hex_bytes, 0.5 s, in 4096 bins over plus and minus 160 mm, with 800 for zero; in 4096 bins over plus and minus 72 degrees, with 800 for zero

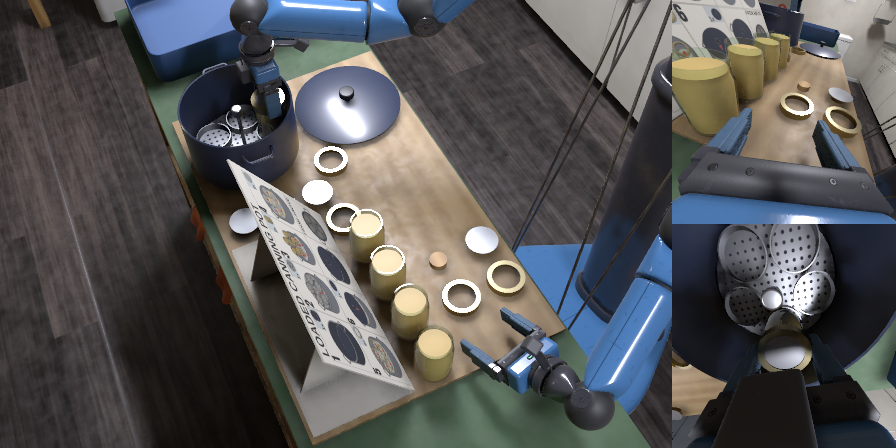R -218 1159 1128, 1 100 1, -40 0 92, 69. L 187 1237 617, -58 32 75, 79 -1 62, 86. Base. Camera 1288, -5 82 57, 100 6 0

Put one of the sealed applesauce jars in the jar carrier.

7FF80689C8008008005D680080080080080080016A800800800
